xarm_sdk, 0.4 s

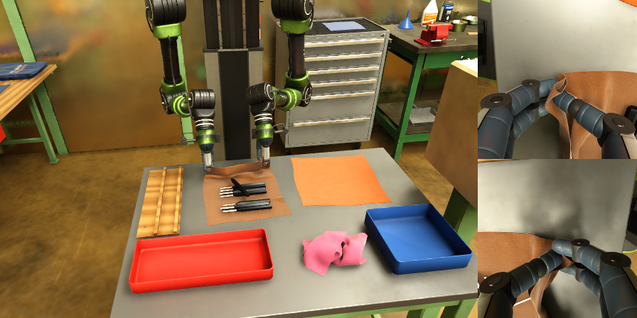R 390 -80 877, 0 0 -100, -99 -15 0, 0, tips 0 -4 141, 12 4 143, -12 6 144. L 359 112 877, 0 0 -100, 99 15 0, 0, tips 0 4 142, 12 -7 145, -12 -7 145. Base. Camera 1395 76 1560, -84 -4 -54, -3 100 -4
right.set_servo_cartesian([390.0, -79.5, 877.5, -179.8, -0.1, -81.2])
right.set_gripper_position(0)
right.move_thumb(0.0, -3.6, 140.6)
right.move_index(11.5, 3.6, 143.5)
right.move_middle(-11.5, 6.2, 144.3)
left.set_servo_cartesian([359.0, 112.5, 877.5, -179.9, 0.0, 98.8])
left.set_gripper_position(0)
left.move_thumb(0.0, 4.1, 141.6)
left.move_index(11.5, -7.2, 144.7)
left.move_middle(-11.5, -7.4, 144.8)
base.move(0.0, 0.0, 0.0)

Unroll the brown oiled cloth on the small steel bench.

right.set_servo_cartesian([385.0, -78.8, 874.0, -179.9, -0.1, -81.2])
right.move_thumb(0.0, 10.7, 132.5)
right.move_index(11.5, -7.6, 137.5)
right.move_middle(-11.5, -8.5, 137.0)
left.set_servo_cartesian([354.5, 113.4, 874.6, -179.9, 0.0, 98.8])
left.move_thumb(0.0, -11.8, 132.2)
left.move_index(11.5, 7.6, 137.7)
left.move_middle(-11.5, 8.6, 136.8)
base.move(-0.1, 0.2, 0.0)
